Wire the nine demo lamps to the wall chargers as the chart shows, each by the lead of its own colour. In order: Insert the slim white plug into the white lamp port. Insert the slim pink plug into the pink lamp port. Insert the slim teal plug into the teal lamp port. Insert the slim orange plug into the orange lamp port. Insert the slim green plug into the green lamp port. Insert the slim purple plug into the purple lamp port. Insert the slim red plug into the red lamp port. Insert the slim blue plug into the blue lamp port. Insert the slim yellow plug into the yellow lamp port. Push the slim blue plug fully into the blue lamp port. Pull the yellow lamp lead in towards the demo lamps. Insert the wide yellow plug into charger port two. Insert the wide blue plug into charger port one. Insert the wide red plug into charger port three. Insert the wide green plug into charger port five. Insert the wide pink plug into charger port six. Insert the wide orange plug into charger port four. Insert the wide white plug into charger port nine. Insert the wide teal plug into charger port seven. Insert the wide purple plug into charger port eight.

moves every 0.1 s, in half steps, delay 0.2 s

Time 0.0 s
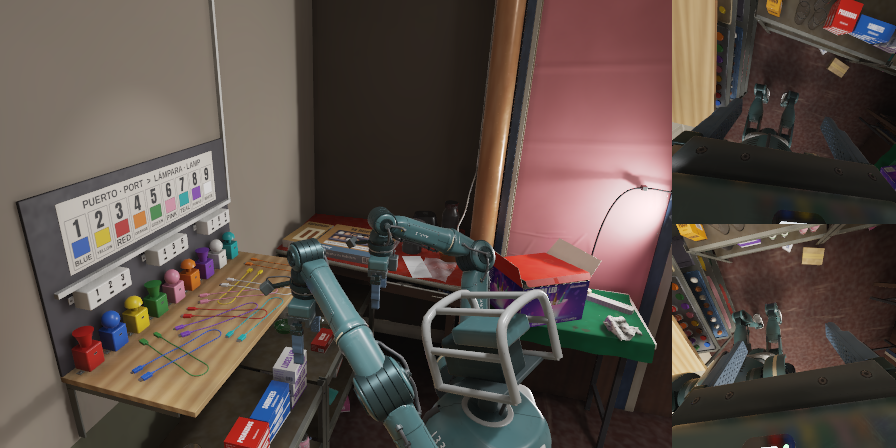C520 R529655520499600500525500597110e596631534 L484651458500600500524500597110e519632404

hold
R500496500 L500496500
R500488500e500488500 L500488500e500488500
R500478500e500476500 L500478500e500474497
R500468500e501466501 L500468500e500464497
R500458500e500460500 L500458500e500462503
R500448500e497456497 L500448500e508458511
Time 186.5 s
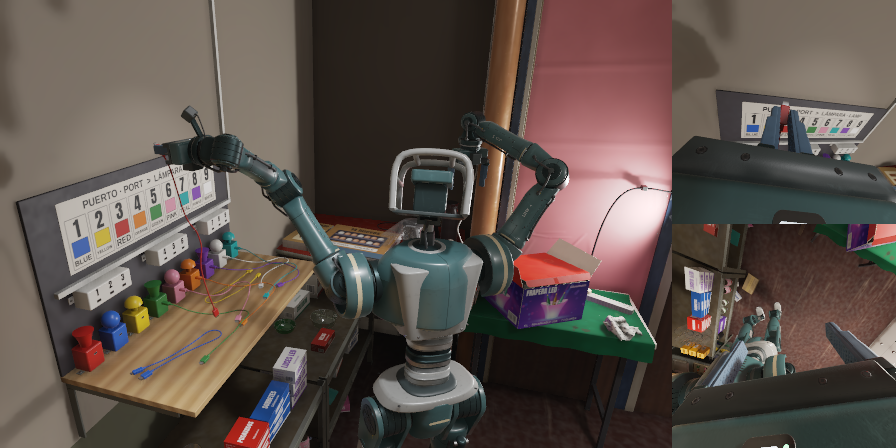C520 R609606618500600501596500529110e656583569 L393554516415507552552500585012e464587549

L499518499
L501534507e504504518
L503538511e515498522
L503532511499502499500e521494516
L501526507e517494512
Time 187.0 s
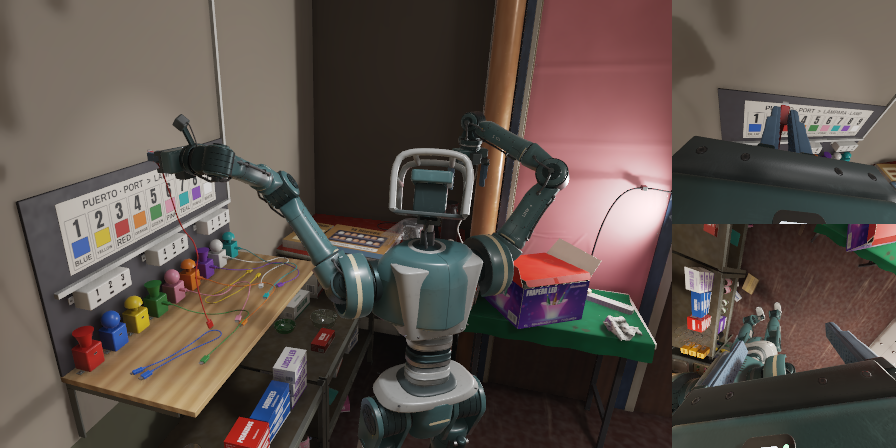C520 R609606618500600501596500529110e656583569 L391558513416506554554500584012e462587547

L501522504e513496510
L501520504e513496510
L501518507e514496509
L501518504e513496507
L501518504e510498507
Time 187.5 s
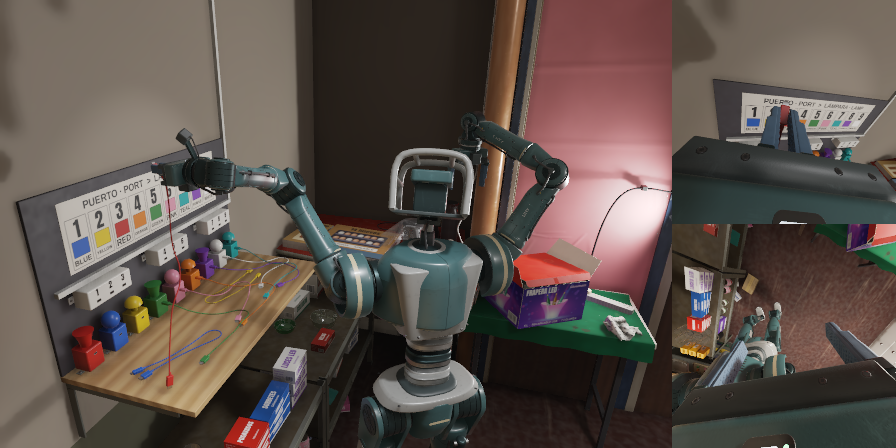C520 R609606618500600501596500529110e656583569 L392566515417507555555500584012e467586550

L501518504e505500509
L500518506e503504509
hold
L501504501
hold
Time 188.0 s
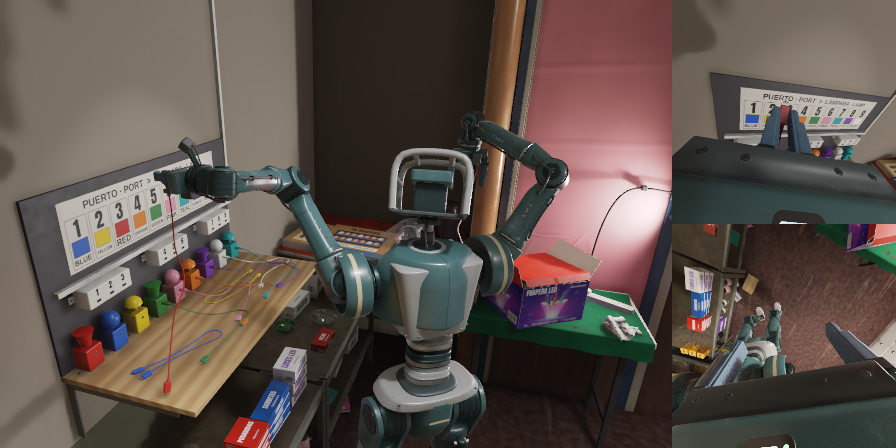C520 R609606618500600501596500529110e656583569 L392570516417507555555500584012e469586553

hold
hold
hold
hold
hold
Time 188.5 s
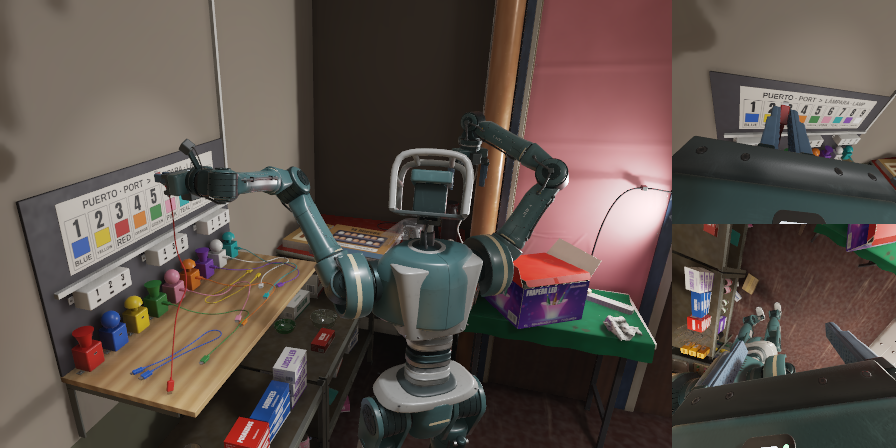C520 R609606618500600501596500529110e656583569 L392571516417507555555500584012e469586553

L502522520496494496500
L505546543493488490500
L509566564492484486500
L510576571490480481500
L508582572492480480500
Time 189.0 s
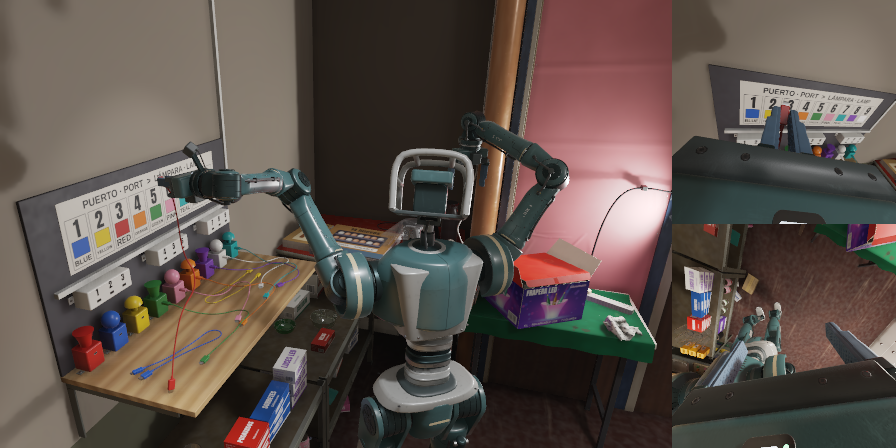C520 R609605618500600501596500529110e656583569 L393576520415511551551500586012e469589559

L510582571492480480500
L510582571492482480500e540580576
L511582572492486480500
L511582572492492480500
L511584570492498480500
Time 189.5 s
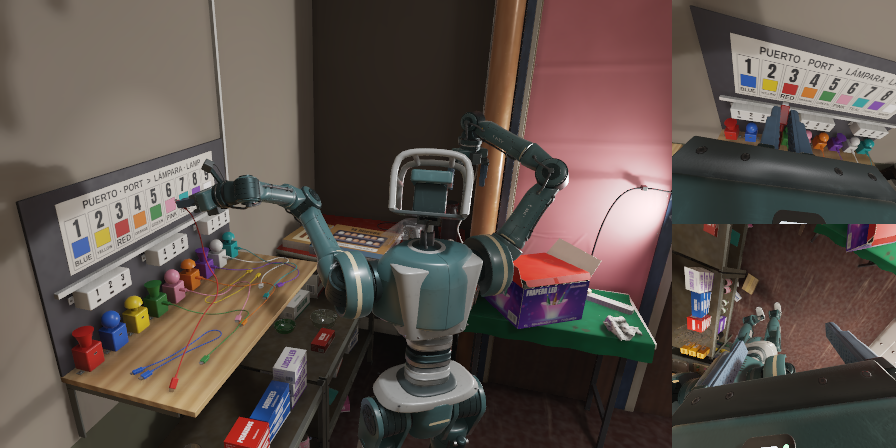C520 R609606618500600501596500529110e656583569 L395597540410529533535500594012e477610583

L507586562493500479500
L498590547493500479500
L481590507493500481500
L464586465493500481500
L454582444495502480500
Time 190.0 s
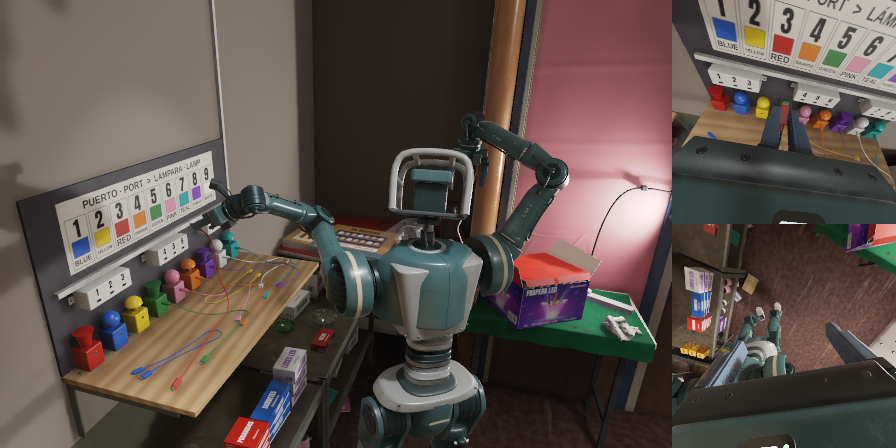C520 R609606618500600501596500529110e656583569 L397620557416547527531500595012e486629594

L454582441496502482500
L456580443495500483500e437504472
L459580443492500483500
L457580441492500483500
L454582441495498483500
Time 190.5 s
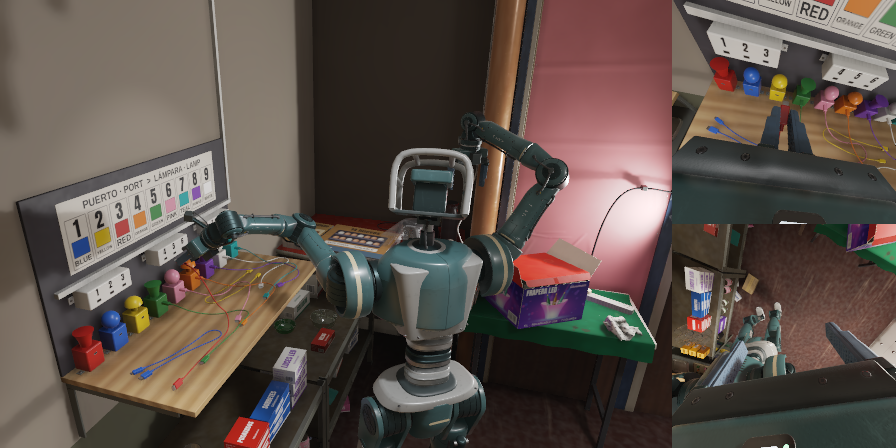C520 R609606618500600501596500529110e656583569 L386643544426562525532500595012e470632588

L456580443495498483500
L457580444495500483500
L454578444493500484500
L449576444495500486500
L440572446497500491500
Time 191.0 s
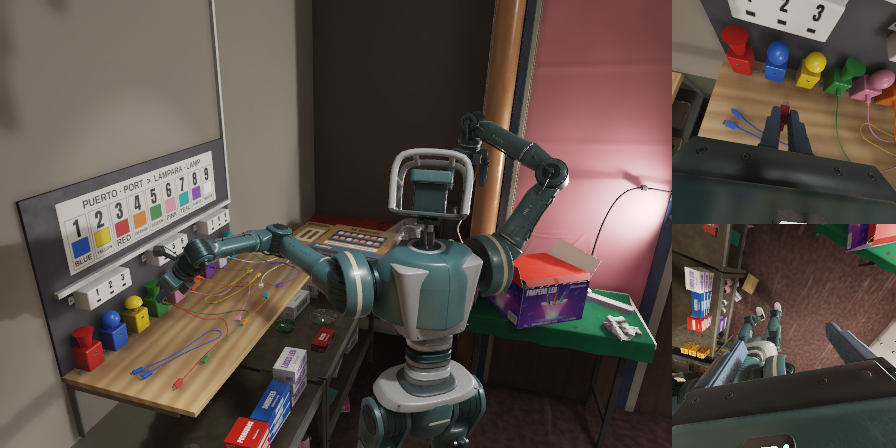C520 R609606618500600501596500529110e656583569 L374665529438575521531500595012e453637577

L433566451e452516438
L432564452
L432562455500500506500
L431556466501500507500
L434546480
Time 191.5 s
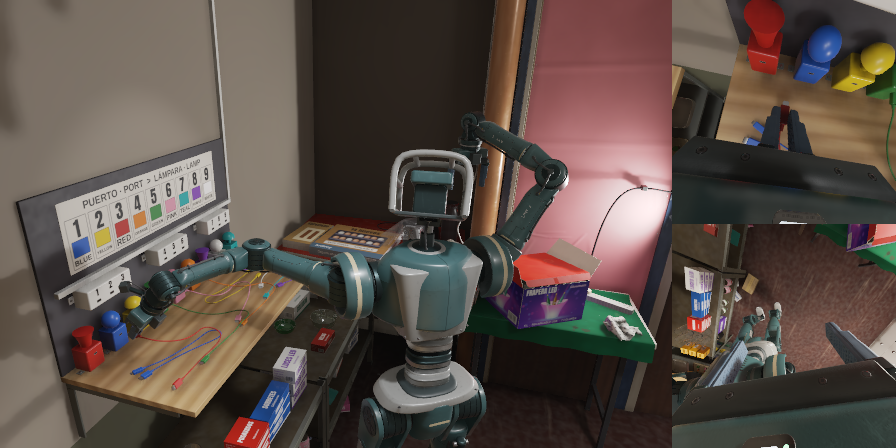C520 R609606618500600501596500529110e656583569 L358684514443580520532499595012e439644561

L445530495501498504500
L460514508
L479504509500500503500
hold
hold
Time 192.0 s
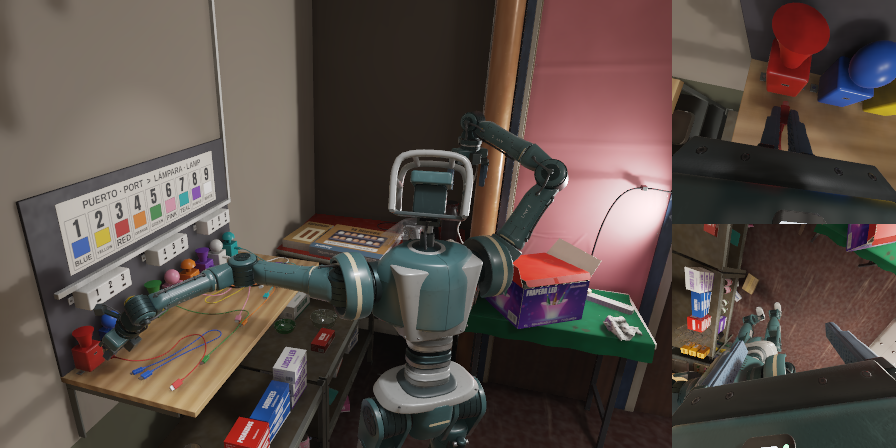C520 R609606618500600501596500529110e656583569 L343695510440578520531499595012e432649548

hold
hold
hold
hold
hold
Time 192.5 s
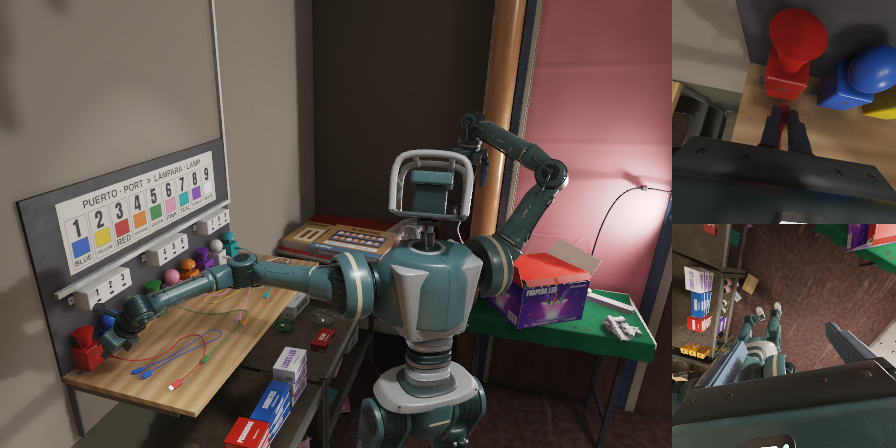C520 R609606618500600501596500529110e656583569 L342695510440577520532500595012e432649548

hold
hold
hold
hold
hold
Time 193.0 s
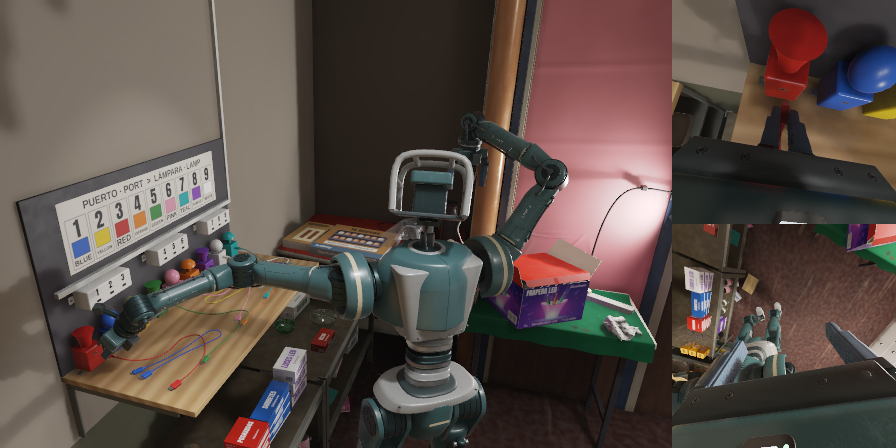C520 R609606618500600501596500529110e656583569 L342695510440577520532500595012e432649548

hold
hold
L490498498
L482496495
L485496495
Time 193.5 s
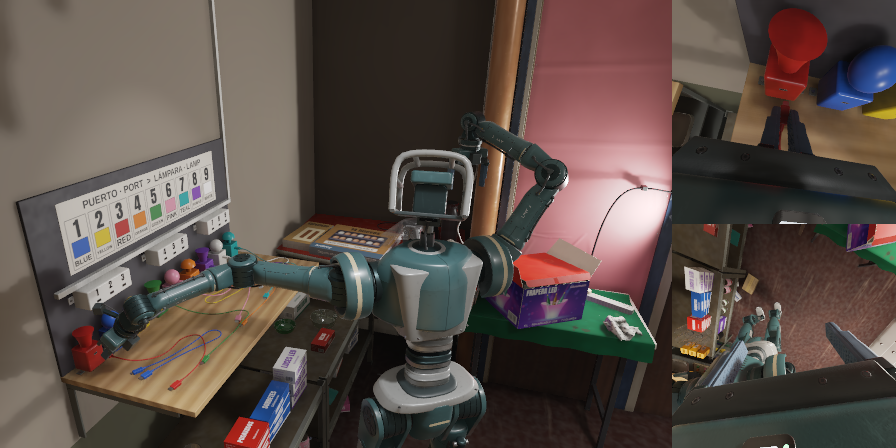C520 R609606618500600501596500529110e656583569 L342695510440577520532500595012e432649548

L490498498
L491500503
L491500503
L493502501
L493502501
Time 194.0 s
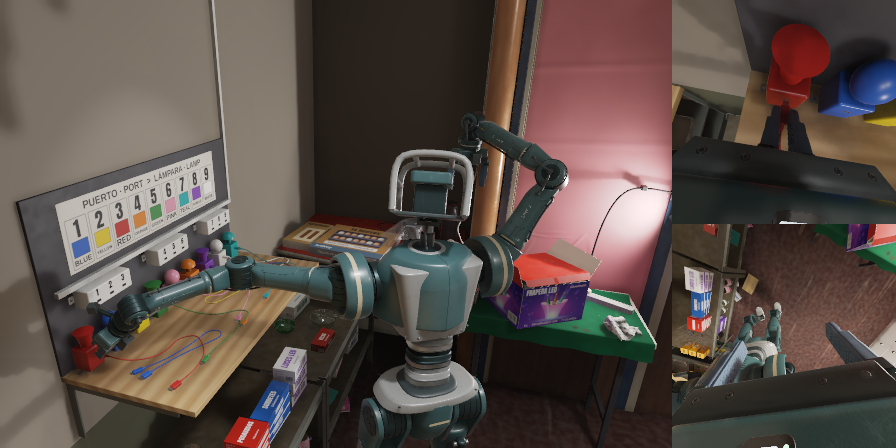C520 R609606618500600501596500529110e656583569 L338694510440577520532500595012e431649545

L490502504
L486504505
L484504507
L483506508
L480506508
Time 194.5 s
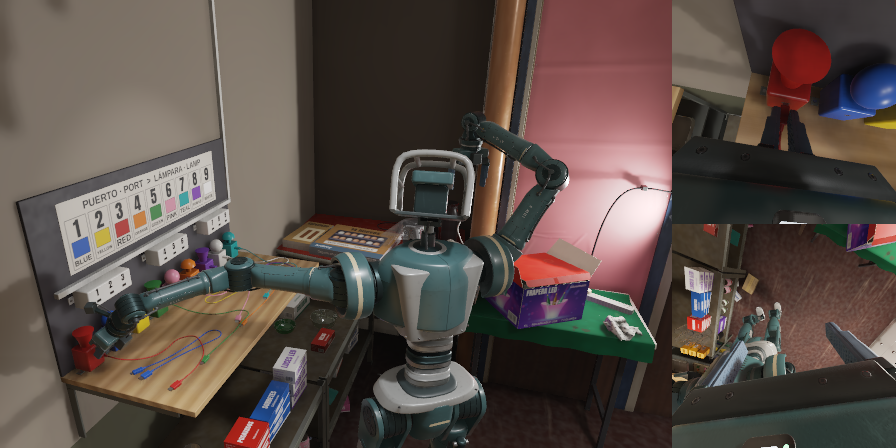C520 R610606618499600501596500529110e656583569 L337694510440578520532500595012e431649543

L480506508
L483508508
hold
hold
L494506506
L504504501e503490514
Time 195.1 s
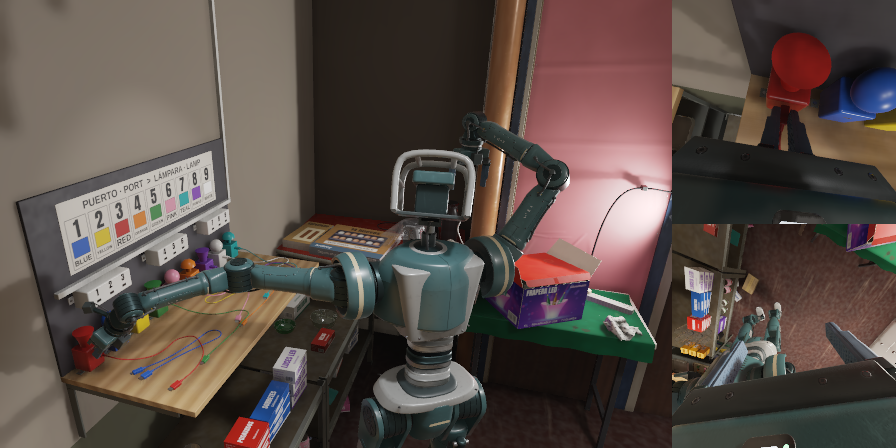C520 R610606618499600501596500529110e656583569 L336694510441578520532500595012e430650541

L504502501e503490509
L504502501
L504502501
hold
L504502501500500497518
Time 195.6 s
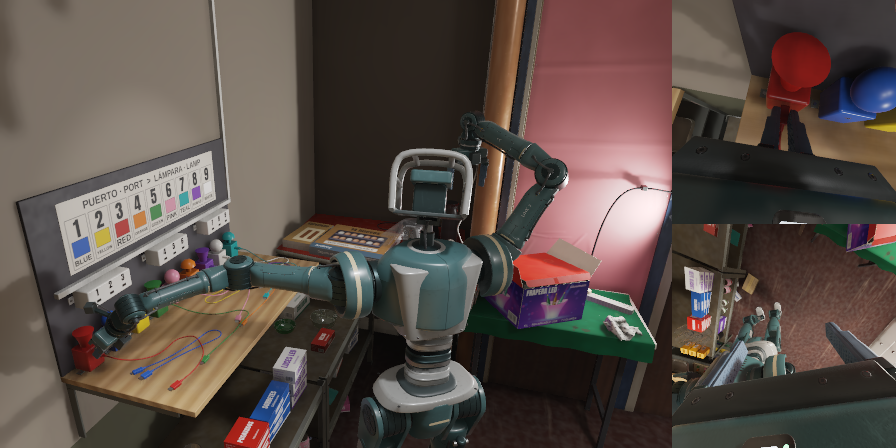C520 R609606618500600501596500529110e656583569 L336694510439577520531500595012e431648543

hold
L503500500500502500500
hold
hold
hold
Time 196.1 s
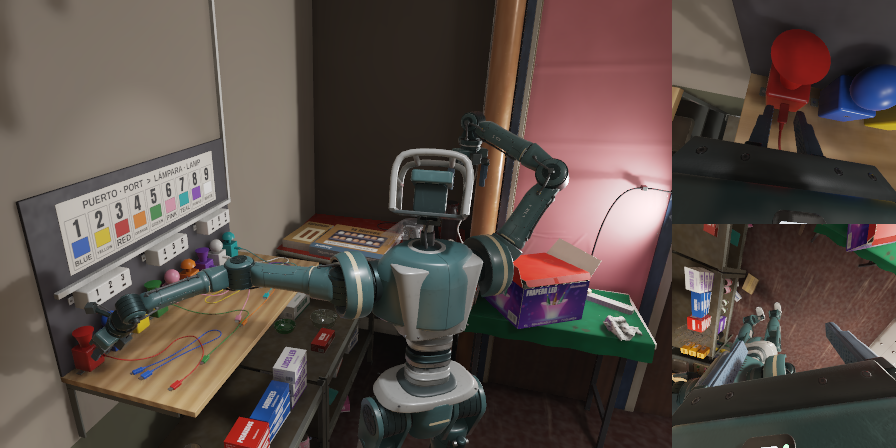C520 R609606618500600501596500529110e656583569 L337695510439577520532500595030e431648544

L520478495500498500500
L537460489499494499500
L540464489499482499500
L534482492500472497500
L528496495500466497500
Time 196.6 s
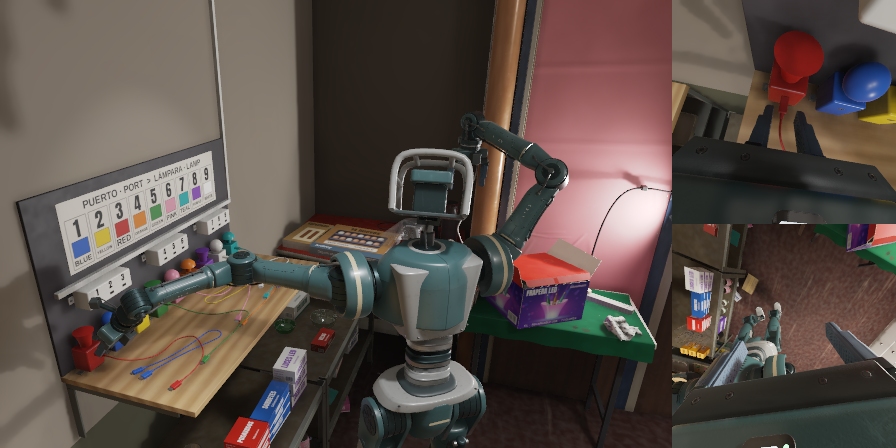C520 R609606618500600501596500529110e656583569 L342689509439577518528500596030e432647547

L527506496499462496500
L526508498499460496500
L526508498500460497500
L527508496500460497500
L527510496499462496500
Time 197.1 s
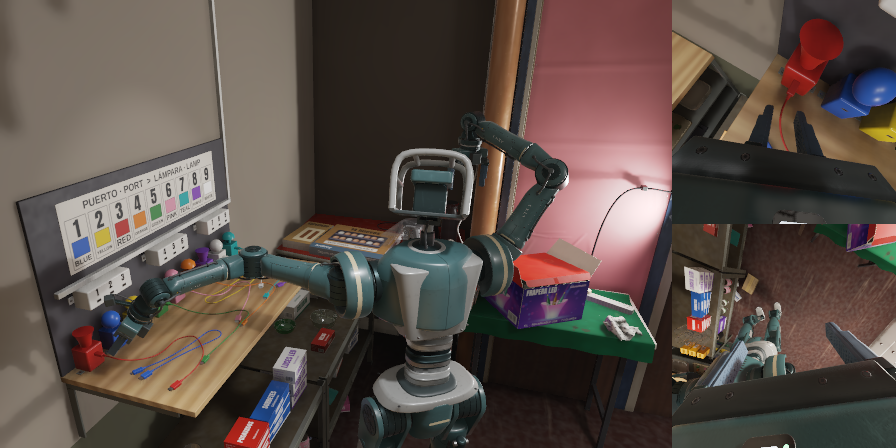C520 R609606618500600501596500529110e656583569 L349689508438579497495500600030e438648560

L527510499499462496500
L527508499501460496500
L528508498501460496500e518508522
L528508498500462497500e515504519
L527508499500462497500e517512517
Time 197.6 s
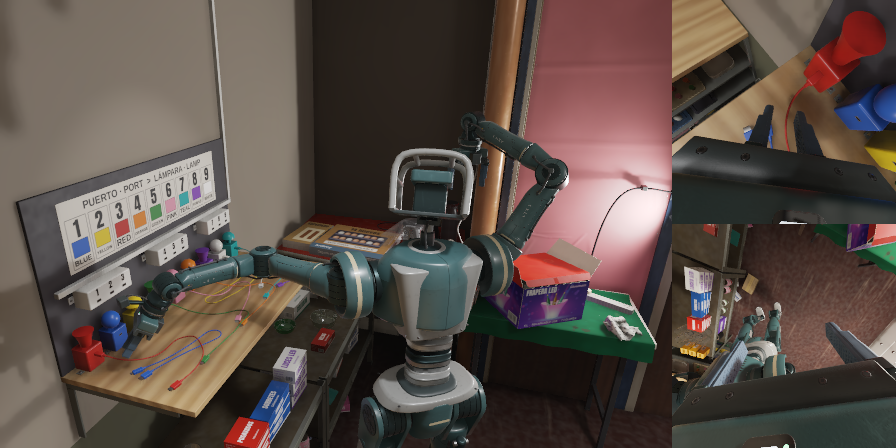C520 R609606618500600501596500529110e656583569 L357691507446581476459500591030e444651568

L526508498501464499500
L521506499501472499500
L514504500501482499500
L506502500501492499500
hold
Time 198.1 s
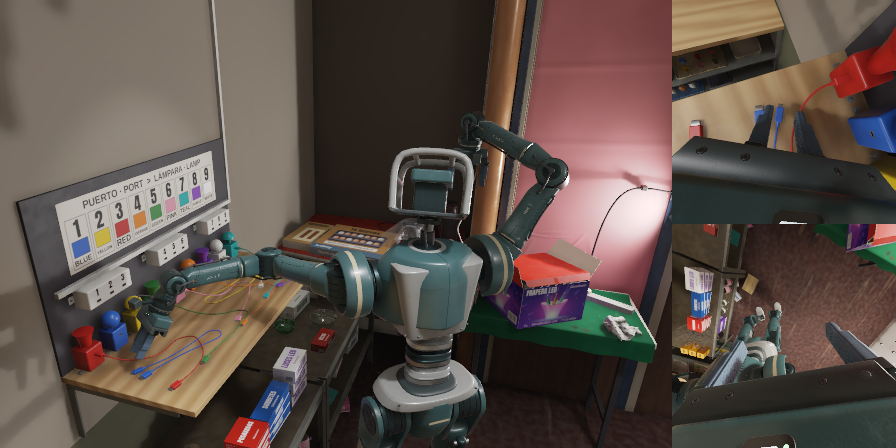C520 R609606618500600501596500529110e656582569 L363693507457582462434500575030e448654572

L500500500
hold
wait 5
L495518491499500499493
L489538486497500500492
L490544487
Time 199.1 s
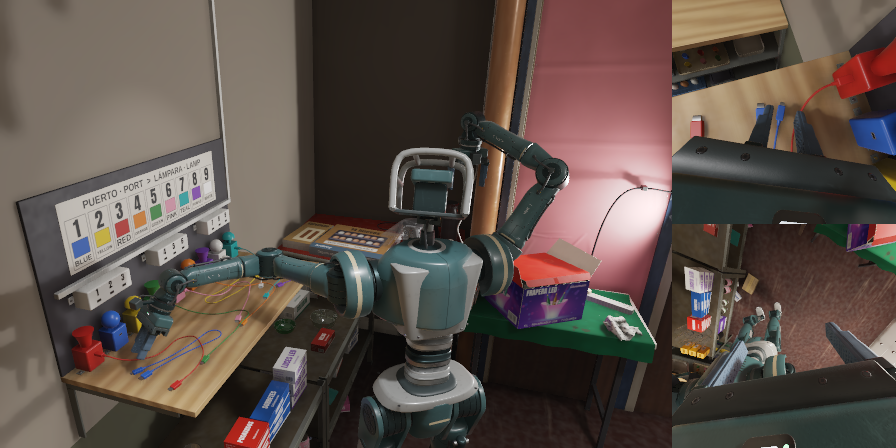C520 R609606618500600501596500529110e656582569 L364693507458582462432500574030e448655573

L493540493
L497534497
L499528499
L500518500
hold
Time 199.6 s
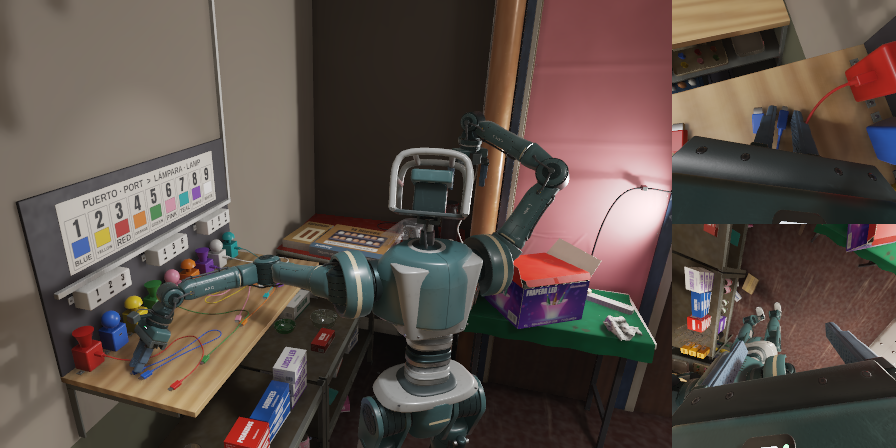C520 R609606618500600501596500529110e656582569 L362703505458582460432501573022e447660570

L500506500501500499478
hold
hold
hold
hold
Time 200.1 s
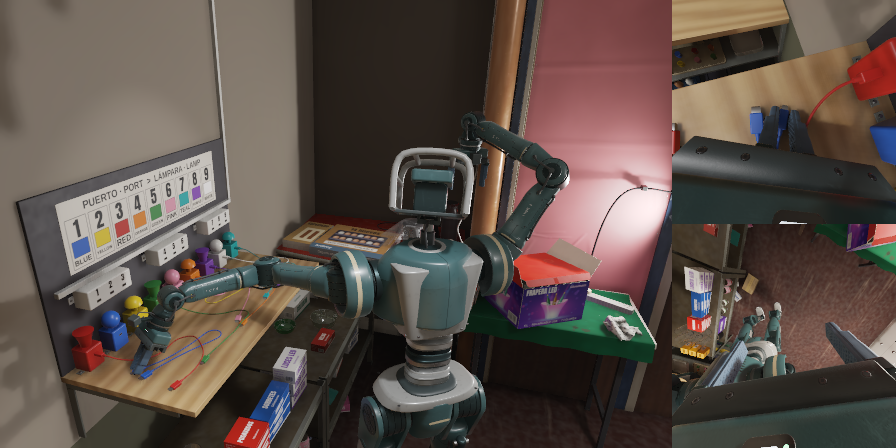C520 R609606619500600501596500529110e656582569 L361705505457581461432500574013e447661570

L501506496499500499500
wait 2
L501478496
L501448496e494466503
L500418500
L501402501
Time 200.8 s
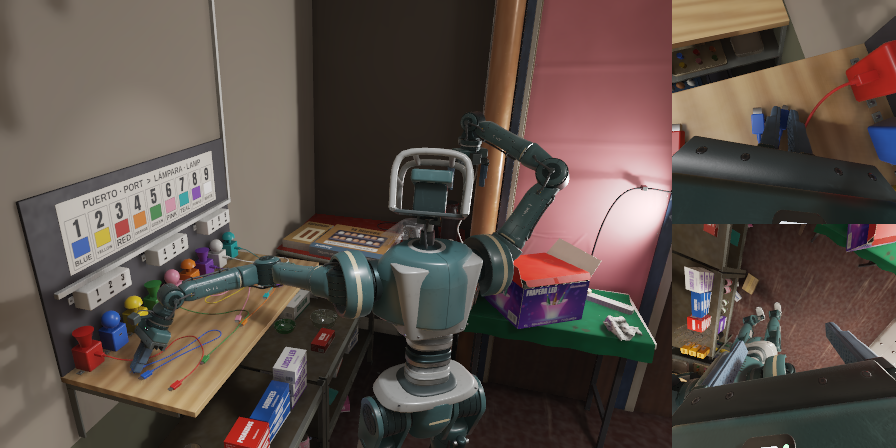C520 R609606618500600501596500529110e656582569 L362701504457581460432500574012e447660570

L500396500499500501500
L499394499496500504500
L500394500490500510500
L501392501487500515500
L500392503484500518500e514478514
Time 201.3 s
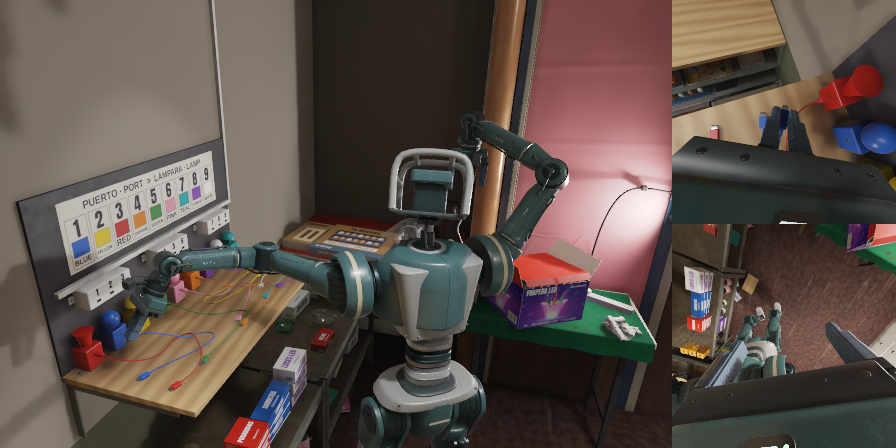C520 R609606618500600501596500529110e656583569 L362675504456580459432501574012e446648570

L499392501483500519500e512478513
L500390500483500519500
L500390500483500519500
L501390499483500519500
L503390500483500519500
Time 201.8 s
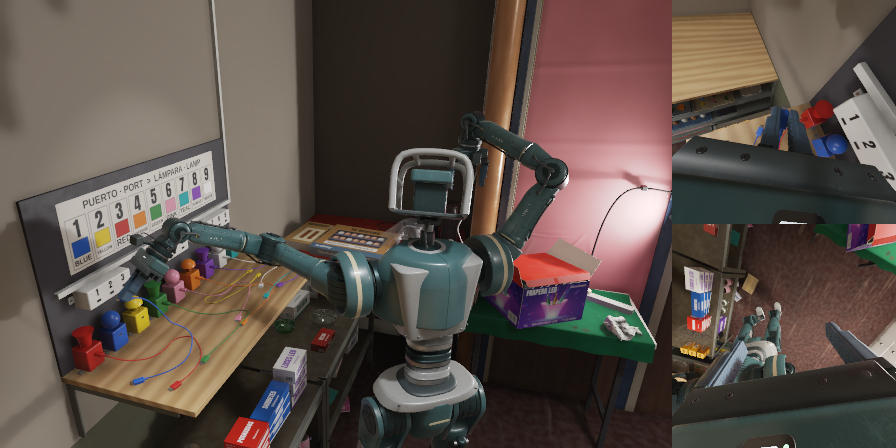C520 R609606618500600501596500529110e656583569 L362645505444564448432500574012e448642574

L507390499483500519500
L510390499483500519500e503474500
L511390497483500519500e506472500
L513390499483500519500
L513390499483500519500
